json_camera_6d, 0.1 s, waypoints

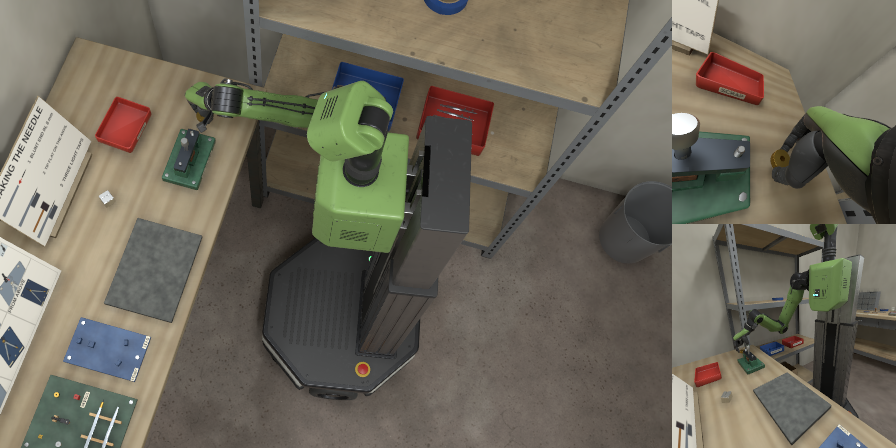R -349 -285 1936, -6 35 94, -69 -69 21, 13, tips 15 27 124, 15 64 125, 6 45 63, -10 42 56. Base. Camera 1774, 7 -36 -93
{"arm": {"position": [-0.349, -0.285, 1.936], "rotation": [-0.723, 0.631, -0.280, -0.688, -0.694, 0.210], "gripper": 0.013, "thumb": [0.015, 0.027, 0.124], "index": [0.015, 0.064, 0.125], "middle": [0.006, 0.045, 0.063], "ring": [-0.010, 0.042, 0.056]}, "base": [0.000, 0.000, 0.000]}

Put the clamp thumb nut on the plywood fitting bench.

{"arm": {"position": [-0.351, -0.275, 1.964], "rotation": [-0.692, 0.659, -0.296, -0.719, -0.669, 0.192], "gripper": 0.000, "thumb": [0.017, 0.045, 0.119], "index": [0.018, 0.046, 0.119], "middle": [0.006, 0.045, 0.063], "ring": [-0.010, 0.042, 0.056]}, "base": [0.000, 0.000, 0.000]}
